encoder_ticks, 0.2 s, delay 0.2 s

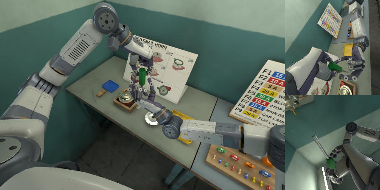R joints 70 9 -113 89 -94 -54 49, 499 203 269, 71 42 57, -51 86 0, 46, tips 15 16 124, 23 77 125, 6 78 125, -10 41 63, -22 39 58. L joints 56 49 -31 112 85 -90 -10, 503 204 311, 1 2 -100, -51 86 1, 11, tips 15 -29 124, 15 -65 125, 7 -46 62, -10 -42 56, -22 -42 51. Torso joints 775. Base. Head 24 48. Camera 122 32 645, 61 27 -74, 41 -91 0
2840,2151,766,3064,976,1433,2606,46,15,16,124,23,77,125,6,78,125,-10,41,63,-22,39,58,2685,2608,1695,3318,3015,1020,1933,11,15,-29,124,15,-65,125,7,-46,62,-10,-42,56,-22,-42,51,775,0,0,2048,2322,2594

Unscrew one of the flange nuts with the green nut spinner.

2828,2185,764,3131,981,1433,2556,46,15,16,124,23,78,125,6,78,125,-10,40,66,-22,39,60,2685,2608,1695,3318,3015,1019,1934,0,16,-40,121,17,-55,122,7,-45,63,-10,-42,56,-22,-42,50,775,0,0,2048,2320,2594
